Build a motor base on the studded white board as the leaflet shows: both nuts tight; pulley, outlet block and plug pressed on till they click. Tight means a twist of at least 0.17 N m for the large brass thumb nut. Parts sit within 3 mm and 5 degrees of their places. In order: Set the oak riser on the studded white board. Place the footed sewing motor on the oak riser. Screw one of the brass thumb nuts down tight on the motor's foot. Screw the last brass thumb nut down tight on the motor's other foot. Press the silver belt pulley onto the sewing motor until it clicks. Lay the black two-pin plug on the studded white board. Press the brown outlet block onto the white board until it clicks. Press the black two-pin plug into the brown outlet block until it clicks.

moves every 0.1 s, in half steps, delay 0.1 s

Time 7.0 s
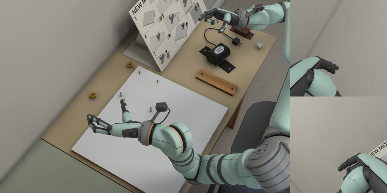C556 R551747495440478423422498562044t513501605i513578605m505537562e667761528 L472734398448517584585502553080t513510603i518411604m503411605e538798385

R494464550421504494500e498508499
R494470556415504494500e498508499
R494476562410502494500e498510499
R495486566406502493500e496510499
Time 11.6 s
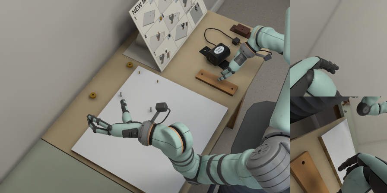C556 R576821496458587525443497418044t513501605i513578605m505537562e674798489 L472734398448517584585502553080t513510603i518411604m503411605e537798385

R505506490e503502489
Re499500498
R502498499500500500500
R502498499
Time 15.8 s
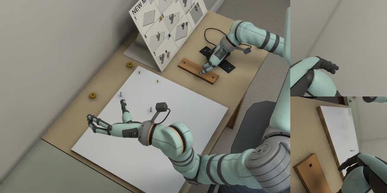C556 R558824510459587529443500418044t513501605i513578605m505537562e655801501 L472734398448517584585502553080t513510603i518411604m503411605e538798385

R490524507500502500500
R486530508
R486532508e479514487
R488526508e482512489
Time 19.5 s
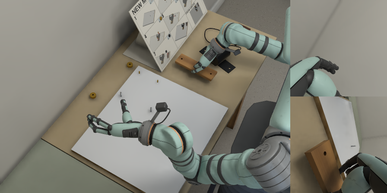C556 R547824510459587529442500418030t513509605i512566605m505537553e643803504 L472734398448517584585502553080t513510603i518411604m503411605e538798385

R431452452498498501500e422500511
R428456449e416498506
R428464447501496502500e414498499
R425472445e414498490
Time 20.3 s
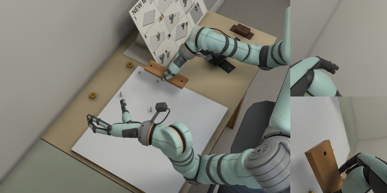C556 R514812487459587527445500416030t513509605i512566605m505537553e607802499 L472734398448517584585502553080t513510603i518411604m503411605e538798385

R425522445501496502500e434492459
R428526449
R438526454
R449524461501498502500e457480490
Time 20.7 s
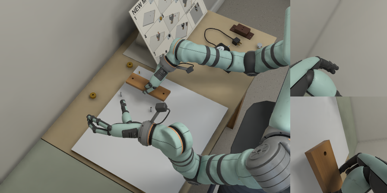C556 R497818476458587526447500415030t513509605i512566605m505537553e594799491 L472734398448517584585502553080t513510603i518411604m503411605e538798385

R463518474e468478503
R477512486e479482506
R489506493e489490505
hold
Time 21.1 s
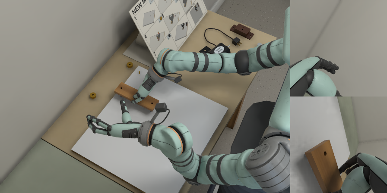C556 R489822471457587526448500415030t513509605i512566605m505537553e588796492 L472734398448517584585502553080t513510603i518411604m503411605e538798385

hold
hold
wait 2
R504496501
hold
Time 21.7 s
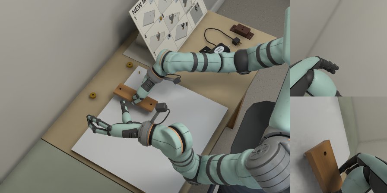C556 R489822471457587526448500415030t513509605i512566605m505537553e589796492 L472734397448517584585502553080t513510603i518411604m503411605e538798385

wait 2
R502498499
R502500499
R502502499
R502506499502500499500
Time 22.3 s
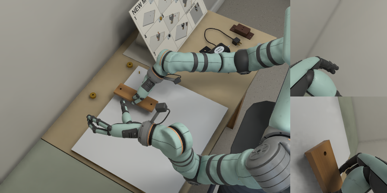C556 R489822471457587526448500415030t513509605i512566605m505537553e589796492 L472734398448517584585502553080t513510603i518411604m503411605e538798385

R502508499
R502508499
R501506498
R501506498
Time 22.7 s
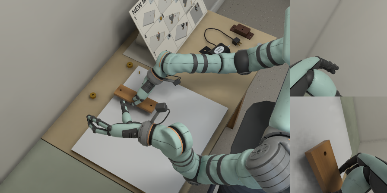C556 R489825471458586527448501415030t513509605i512566605m505537553e589796492 L472734398448517584585502553080t513510603i518411604m503411605e538798385

R502508499
R502508501
R502508499t500524496m500501499
R502506499
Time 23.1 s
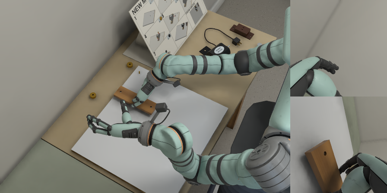C556 R489827471458586527448501415030t513509605i512566605m505537553e589797491 L472734397448517584585502553080t513510603i518411604m503411605e538798385

R502506499
R502508499
R502508499
R502506501
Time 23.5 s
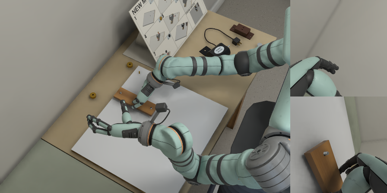C556 R489830471457586527448501415030t512509605i512566605m505538552e590797491 L472734397448517584585502553080t513510603i518411604m503411605e538798385

R502506501e496494507
R502504499
R502500499
hold
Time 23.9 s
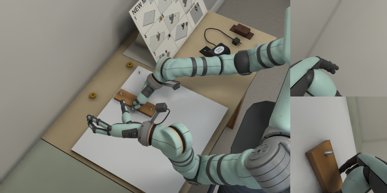C556 R489831471457586527448501415030t512509605i512566605m505538552e590797492 L472734398448517584585502553080t513510603i518411604m503411605e538798385

hold
Rt500512499i501488499
Rt501500500i500499500
Rt500499500i500501500
Rt500499500i500501500
R502498499t500498500i501502500
Rt500498500i500502500
Rt500493500i500510500m500499504
Rt501495500i501511500m500498506
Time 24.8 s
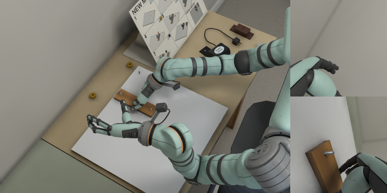C556 R489832471457586527448501415035t512505605i512569605m505538552e590797492 L472734398448517584585502553080t513510603i518411604m503411605e538798385

Rt501497500i502510500m500499507
Ri502506499m500500505
Rt500502500i501501500m500501504
Rt500511500i500488501m500500501
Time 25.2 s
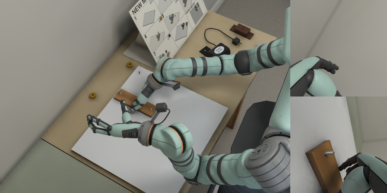C556 R489832471457586527448500415044t513501605i513580605m505536560e590797492 L472734398448517584585502553080t513510603i518411604m503411605e538798385

Rt501519499i501478500m500500498
Rt501522499i501475499
Rt501513499i501487499m500500497
Rt500491499i500510499m500500503
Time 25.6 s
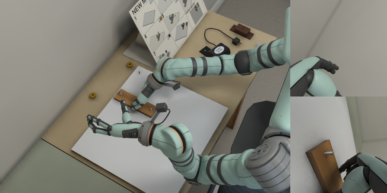C556 R489831471457586527448500415029t513510605i512568606m505537559e590797492 L472734398448517584585502553080t513510603i518411604m503411605e538798385

Rt500489499i500512499
Rt500488499i501513499
Rt500497500i501507499
R504492499t500496500i501509499
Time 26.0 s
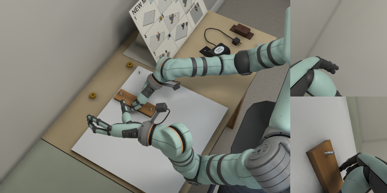C556 R489832471457586527448501415046t512500604i512580605m505536562e590797492 L472735398448517584585501553080t513510603i518411604m503411605e538798385

R507486496t500493500i501513498
R515476493t500491499i500508499
R520462492499502498500i500501500
R530454497495506497500
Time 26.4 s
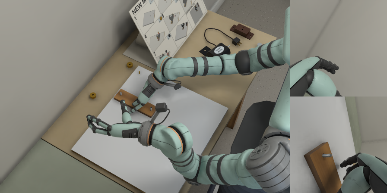C556 R491828470458587527447501415059t512492604i513592603m505537562e591797493 L472734397448517584585502553080t513510603i518411604m503411605e538798385

R543454504493510498500i500498501
R552462514489516497500
R556470527484522494500
R558478535481526493500
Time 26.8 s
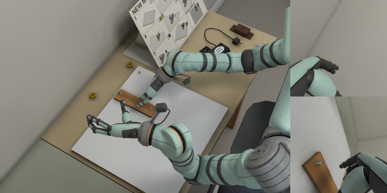C556 R501820472462589525439496421059t512491603i513588604m505537562e599800496 L472734397448517584585502553080t513510603i518411604m503411605e538798385

R561484542480528496500
R561486544478530496500e560520505
R563488544478530496500e561520501
R563490544479530498500
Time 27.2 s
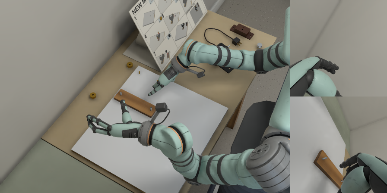C556 R514817481470594517423487437059t512491603i513588604m505537562e613804498 L472734398448517584585502553080t513510603i518411604m503411605e538798385

R563490544479530500500
R563490544479530500500
R563492544477530501500
R563494544478530503500e569510488
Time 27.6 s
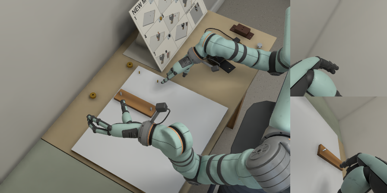C556 R528815490473596508411478459059t512491603i513588604m505537562e628807499 L472734398448517584585502553080t513510603i518411604m503411605e538798385

R563494544480530504500e570508481
R563494544481530506500e568504477
R563494544481530508500e570502475
R565494541480528508500e568502469
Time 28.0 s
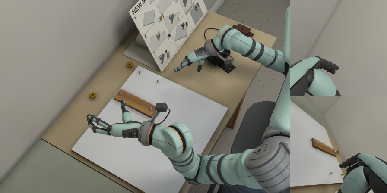C556 R542814500470595499406470484059t512491603i513588604m505537562e644808494 L472734398448517584585502553080t513510603i518411604m503411605e538798385

R565496543480528510500
R563498544482530510500
R563498542483530512500
R565500541483530513500
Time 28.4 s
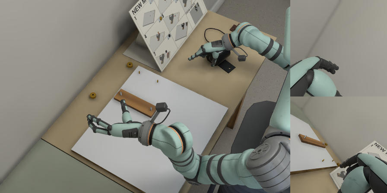C556 R556814510462592492408463511059t512491603i513588604m505537562e659807486 L472734398448517584585502553080t513510603i518411604m503411605e538798385

R565500541483530513500e549494448
R565500541485530513500e540494446
R565500541486530515500e536492447
R565502541486530517500
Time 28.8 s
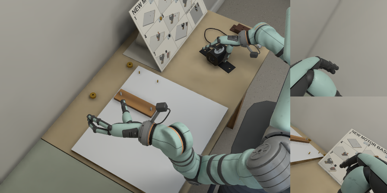C556 R568814518452587490416457533059t512491603i513588604m505537562e667805477 L472734398448517584585502553080t513510603i518411604m503411605e538798385

R565502541488530516500
R562502538490528516500
R553502530492524515500
R540500523493518512500e505498469
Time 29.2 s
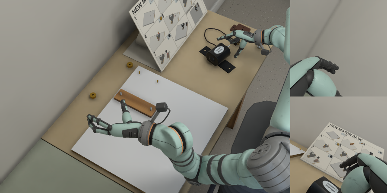C556 R583814529438579494433451556059t512491603i513588604m505537562e675802466 L472734398448517584585502553080t513510603i518411604m503411605e538798385

R526500517496514507500
R515500508497508503500
R507498502
hold
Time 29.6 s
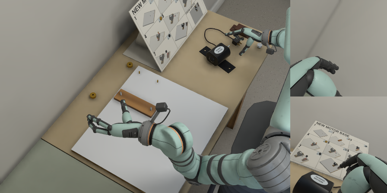C556 R588815532434575497441451564059t512491603i513588604m505537562e676802463 L472734398448517584585502553080t513510603i518411604m503411605e538798385

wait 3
R499496498
R499496496
hold
hold
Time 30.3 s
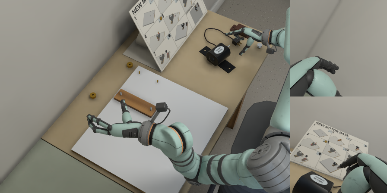C556 R587815532434575497441451564059t512491603i513588604m505537562e675802463 L472734398448517584585502553080t513510603i518411604m503411605e538798385

hold
R499498498m500500501
Ri501500500m499501511
Rt500499500i503501500m499511529
Ri504501500m498536539
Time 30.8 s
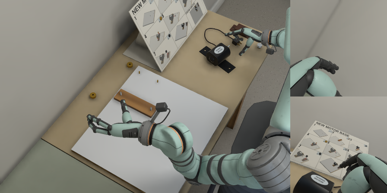C556 R587815532434575497441451564060t512490603i514588604m504538576e675802463 L472734398448517584585502553080t513510603i518411604m503411605e538798385

Rm499546529
Ri502500500m499541513
Rm500523502
hold
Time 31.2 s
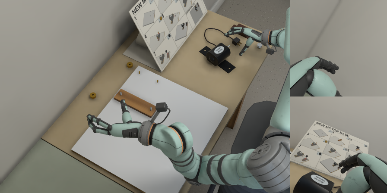C556 R587815532434575497441451564081t512490603i518589604m503586606e675802463 L472734398448517584585502553080t513510603i518411604m503411605e538798385

Rt500501500i500499500m500502499
R499500498
R496504499e502500506
R489510499502500501500e506496513
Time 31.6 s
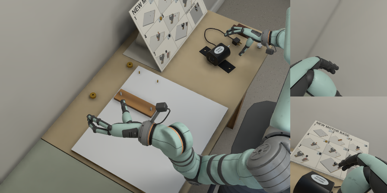C556 R587815532434575497441451564081t512491603i518588604m503588605e675802463 L472734398448517584585502553080t513510603i518411604m503411605e538798385

R483516499e501500510
R481520499
R479522498
R479522498
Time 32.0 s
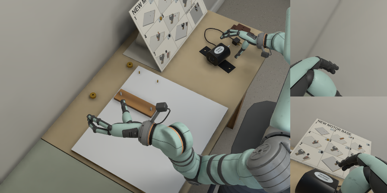C556 R582820532434575498441450563081t512491603i518588604m503588605e674803465 L472734398448517584585502553080t513510603i518411604m503411605e538798385

R479522498
R480518498e496502514
R480518498e499500517
R485518498
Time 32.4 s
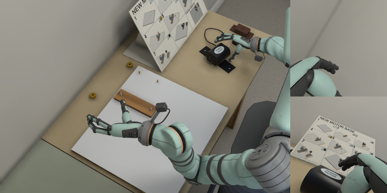C556 R577825532434575498441450563081t512491603i518588604m503588605e671805467 L472734398448517584585502553080t513510603i518411604m503411605e538798385

R485516498
R489512497
R493506498
R498502499
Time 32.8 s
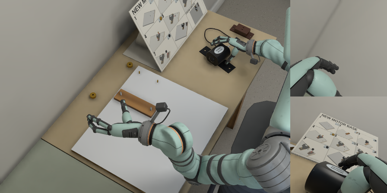C556 R575829531434575498441450563081t512491603i518588604m503588605e669806467 L472734398448517584585502553080t513510603i518411604m503411605e538798385

hold
hold
Rt500499500
hold
hold
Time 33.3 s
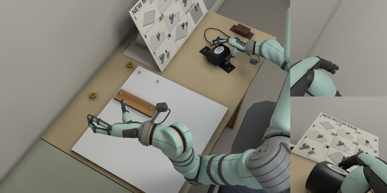C556 R575829531434575498441450563081t513491604i518588604m503588605e669806467 L472734398448517584585502553080t513510603i518411604m503411605e538798385

hold
hold
hold
Rt500498499
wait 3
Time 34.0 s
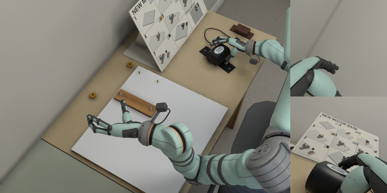C556 R575829531434575498441450563081t513491603i518588604m503588605e669806467 L472734398448517584585502553080t513510603i518411604m503411605e538798385

Rt500498499
hold
Rt499499499
Rt499500499
Rt499501499
Rt500503500
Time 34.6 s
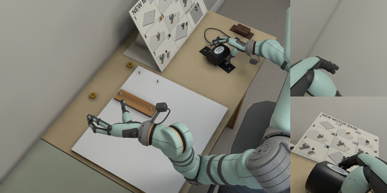C556 R575829531434575498441450563081t513490602i518588604m503588605e669806467 L472734398448517584585502553080t513510603i518411604m503411605e538798385

Rt500504501
Rt500504501
Rt500499501
Rt500497501
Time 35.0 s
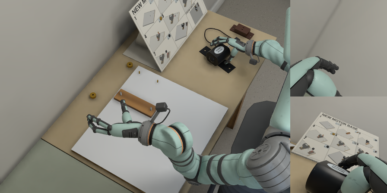C556 R575829531434575498441450563081t513494603i518588604m503588605e669806467 L472734398448517584585502553080t513510603i518411604m503411605e538798385

hold
Rt499497499
Rt499497499
hold
